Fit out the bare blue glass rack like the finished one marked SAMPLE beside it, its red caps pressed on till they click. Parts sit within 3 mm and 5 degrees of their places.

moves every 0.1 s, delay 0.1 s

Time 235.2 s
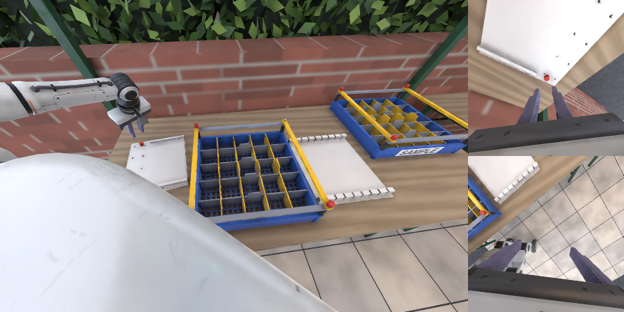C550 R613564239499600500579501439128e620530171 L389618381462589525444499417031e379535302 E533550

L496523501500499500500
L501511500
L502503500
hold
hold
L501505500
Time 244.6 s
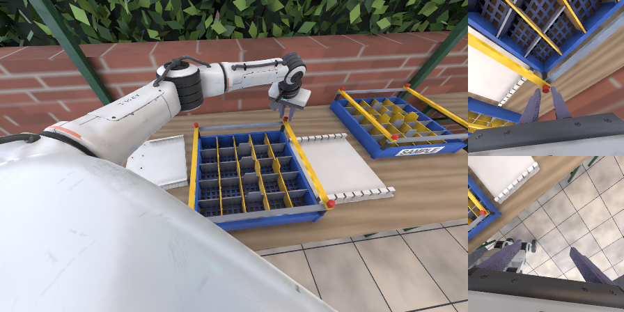C550 R613564239499600500579501439128e620529171 L555602391526588539417501555028e469539332 E533550

L501494501499500501500
L501485501499500501513
L496469496
L490456488500500500527
L479458476
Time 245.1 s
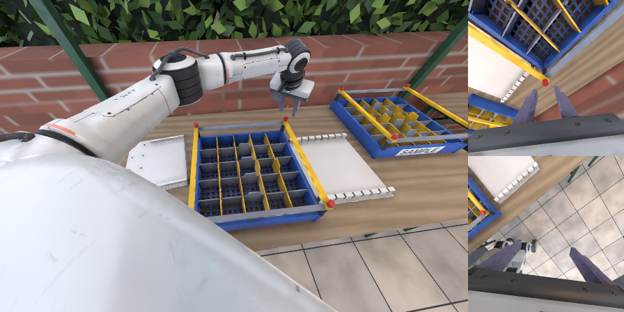C550 R613564239499600500579501439128e619529171 L554592390526589538417500555054e469536333 E533550

L469471463500500500532e456485510
L462478456e449486507
L459480452499500500527e451487503
L459482451
L462483454498500501510
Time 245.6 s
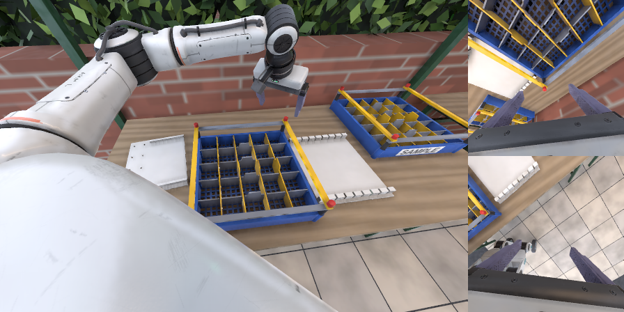C550 R613563238499600500579501439128e620529171 L536576368526588539417500555119e446527337 E533550

L469487463
L479492475499500501500
L488496486
hold
hold
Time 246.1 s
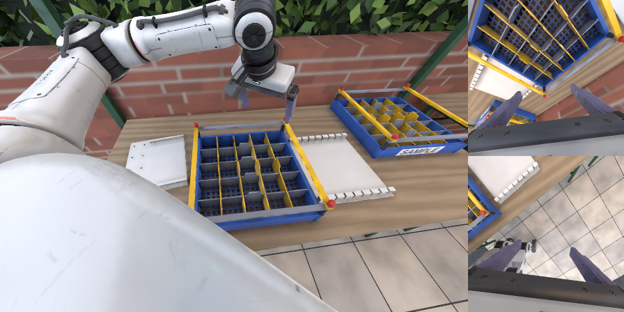C550 R613563239499600500579501439128e620529171 L523570354526589539417500555128e432525335 E533550

hold
L500501499
hold
hold
hold
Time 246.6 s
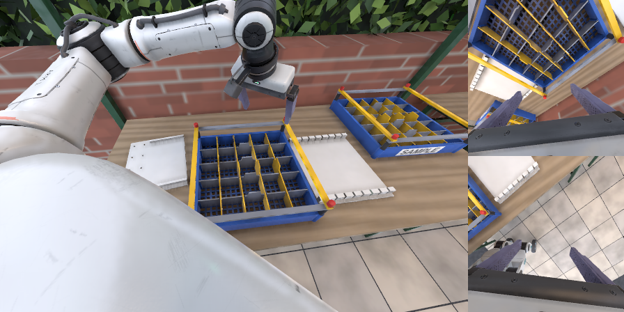C550 R613563239499600500579500439128e620529171 L523571354526589538417500555128e432525335 E533550

hold
hold
hold
hold
hold
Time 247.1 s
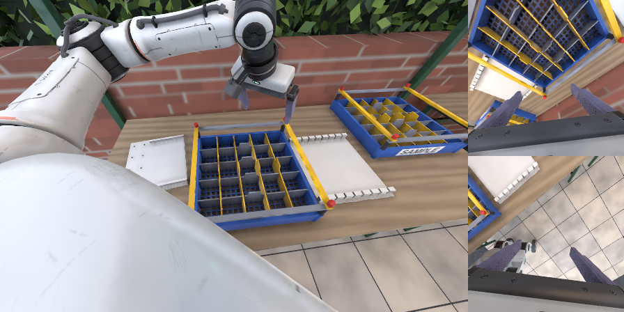C550 R613563239499600500579501439128e620529171 L523571354526589538417500555128e432525335 E533550

hold
hold
hold
hold
hold
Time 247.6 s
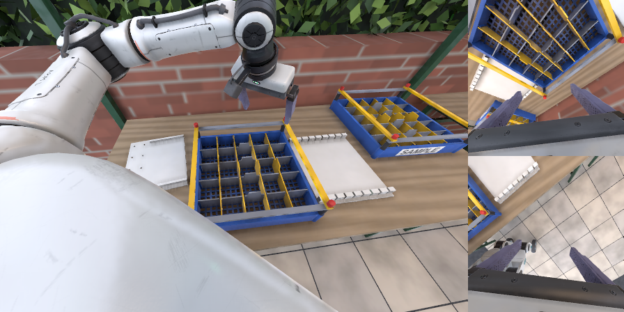C550 R613563239499600500579501439128e620529171 L523571354526589538417500555128e432525335 E533550

done
